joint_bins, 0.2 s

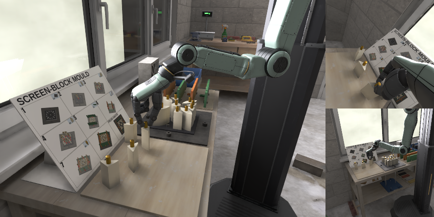R joints 44 2 101 1 -64 -1, 474 -346 127, 3 -3 -100, 74 -67 4, 0, tips 20 43 148, 22 69 150, 8 53 77, -13 50 69. Torso joints 765. Base. Camera 1012 54 466, -78 -48 -40, -53 84 2

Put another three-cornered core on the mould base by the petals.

128 131 147 128 105 128 0 128 128 128 128 128 128 128 128 128 128 129 127 128 128 128 128
